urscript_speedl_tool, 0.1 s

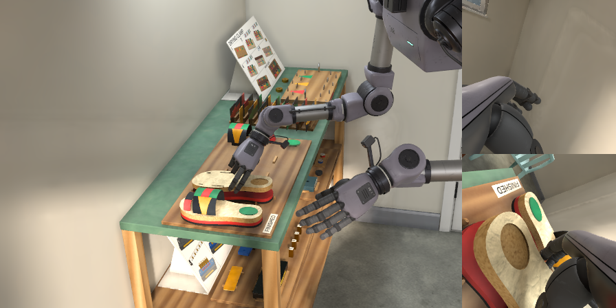R -33 947 1633, -48 86 15, -30 0 -95, 81, tips 15 -3 125, 24 91 125, 5 95 125, -12 43 56, -28 40 51. L 134 714 1104, -80 53 28, 41 14 90, 96, tips 15 12 123, 26 -105 124, 5 -106 125, -16 -106 122, -40 -102 103. Base. Camera 1010, -3 46 89, 100 6 0

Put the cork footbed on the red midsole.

speedl(in_tool([0.015, 0.003, 0.012, -0.01, -0.09, 0.01]), a=5) # right
rq_move(80) # right
set_thumb([0.000, 0.000, 0.000]) # right
set_index([0.000, 0.000, 0.000]) # right
set_middle([0.000, 0.000, 0.000]) # right
set_ring([0.000, 0.000, 0.000]) # right
set_little([0.000, 0.000, 0.000]) # right
speedl(in_tool([0.000, 0.000, 0.000, 0.00, 0.00, 0.00]), a=5) # left
rq_move(0) # left
set_thumb([0.000, 0.000, 0.000]) # left
set_index([0.000, 0.000, 0.000]) # left
set_middle([0.000, 0.000, 0.000]) # left
set_ring([0.000, 0.000, 0.000]) # left
set_little([0.000, 0.000, 0.000]) # left
set_base([0.000, 0.000, 0.00])
